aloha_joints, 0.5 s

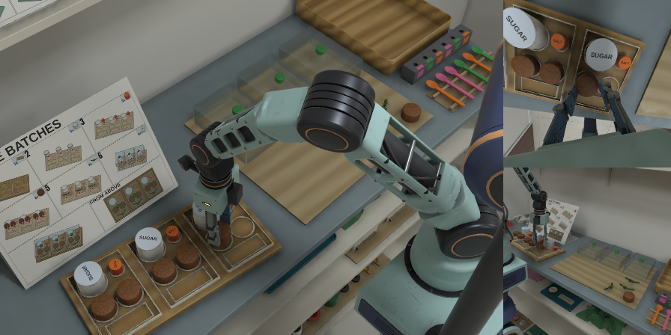R joints -51 38 -29 110 29 39 -21, 438 214 77, 0 0 -100, 42 -91 0, 48. Torso joints 422. Base. Camera -168 673 1251, 46 -42 -79, -67 -74 0
[-0.891, 0.669, -0.512, 1.924, 0.500, 0.683, -0.362, 0.35, 0.422, 0.000, 0.000, 0.000]

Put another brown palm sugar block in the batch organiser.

[-0.877, 0.689, -0.494, 1.929, 0.514, 0.657, -0.373, 0.32, 0.422, 0.000, 0.000, 0.000]
